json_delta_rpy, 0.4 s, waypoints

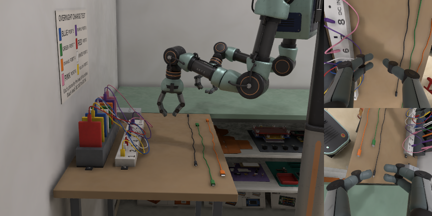R 448 -123 998, 14 60 -79, 61 57 55, 22, tips 0 -20 130, 12 20 130, -12 19 130. L 444 240 982, 10 -5 -99, -91 -42 -7, 20, tips 0 19 145, 12 -18 147, -12 -18 147. Base. Camera -189 1496 1398, 45 -85 -27, -88 -47 1

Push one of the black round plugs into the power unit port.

{"right": {"position": {"x": 0.1, "y": -0.2, "z": -0.2}, "thumb": {"thumb_x": 0.0, "thumb_y": -0.5, "thumb_z": 0.0}, "index": {"index_x": 0.0, "index_y": -0.3, "index_z": -0.1}, "middle": {"middle_x": 0.0, "middle_y": -0.4, "middle_z": -0.1}}, "left": {"position": {"x": 0.4, "y": -0.2, "z": 0.0}, "rotation": {"roll": 0.0, "pitch": 0.0, "yaw": -0.1}, "thumb": {"thumb_x": 0.0, "thumb_y": 0.7, "thumb_z": 0.7}, "index": {"index_x": 0.0, "index_y": 0.2, "index_z": 0.0}, "middle": {"middle_x": 0.0, "middle_y": -0.3, "middle_z": 0.1}}, "base": {"forward": -14.6, "left": -3.4, "turn_left": 4.2}}
